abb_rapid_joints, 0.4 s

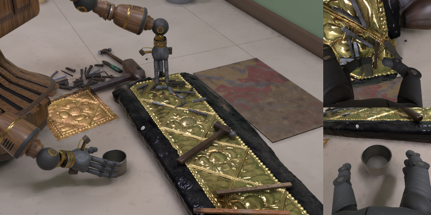R joints -3 -3 59 78 -48 -22, 460 -31 71, 47 75 -46, 85 -53 0, 126, tips 0 -75 145, 23 74 147, 0 74 147, -23 74 147. L joints 11 37 53 39 -72 -87, 445 584 112, 1 -1 -100, -42 91 -1, 20, tips 0 20 129, 23 -101 130, 0 -18 131, -23 -102 130. Torso joints 239. Camera 1115 -1171 1136, -30 79 -54, 94 35 0
T_ROB_R: MoveAbsJ [-2.8,-3.0,59.2,78.3,-48.3,-22.2], vmax, fine, tool0;
T_ROB_R: g_MoveTo 126.1;
T_ROB_R: Set_thumb [0.0,-75.3,145.1];
T_ROB_R: Set_index [23.0,73.6,146.7];
T_ROB_R: Set_middle [0.0,73.6,146.7];
T_ROB_R: Set_ring [-23.0,73.6,146.7];
T_ROB_L: MoveAbsJ [11.4,36.5,53.3,38.5,-71.7,-87.1], vmax, fine, tool0;
T_ROB_L: g_MoveTo 20.2;
T_ROB_L: Set_thumb [0.0,20.2,129.1];
T_ROB_L: Set_index [23.0,-101.3,130.4];
T_ROB_L: Set_middle [0.0,-17.7,130.6];
T_ROB_L: Set_ring [-23.0,-101.6,130.1];
Set_torso [238.9];

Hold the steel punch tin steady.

T_ROB_R: MoveAbsJ [0.7,-3.9,52.1,80.7,-47.0,-26.8], vmax, fine, tool0;
T_ROB_R: g_MoveTo 112.6;
T_ROB_R: Set_thumb [0.0,-63.3,145.1];
T_ROB_R: Set_index [23.0,61.6,146.7];
T_ROB_R: Set_middle [0.0,61.6,146.7];
T_ROB_R: Set_ring [-23.0,61.6,146.7];
T_ROB_L: MoveAbsJ [12.7,35.4,50.6,37.4,-70.3,-88.0], vmax, fine, tool0;
T_ROB_L: g_MoveTo 19.8;
T_ROB_L: Set_thumb [0.0,19.4,129.4];
T_ROB_L: Set_index [23.0,-103.9,128.8];
T_ROB_L: Set_middle [0.0,-18.0,130.7];
T_ROB_L: Set_ring [-23.0,-103.3,129.3];
